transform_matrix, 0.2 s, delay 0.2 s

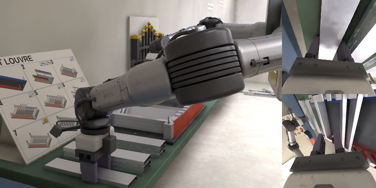R 504 -87 148, 8 70 -71, -8 -70 -71, 26. L 501 382 14, 0 0 -100, -11 -99 0, 50. Base. Camera 199 1008 365, 29 -93 -23, -95 -30 2
right matrix: 0.994 -0.078 0.079 0.504 -0.111 -0.704 0.702 -0.087 0.001 -0.706 -0.708 0.148; gripper: 0.026
left matrix: 0.994 -0.108 -0.002 0.501 -0.108 -0.994 -0.002 0.382 -0.001 0.002 -1.000 0.014; gripper: 0.050
base: 0.000 0.000 0.000

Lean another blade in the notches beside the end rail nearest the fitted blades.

right matrix: 0.994 -0.078 0.079 0.505 -0.112 -0.704 0.701 -0.087 0.001 -0.706 -0.709 0.148
left matrix: 0.994 -0.107 -0.002 0.501 -0.107 -0.994 -0.002 0.382 -0.001 0.002 -1.000 0.018; gripper: 0.041
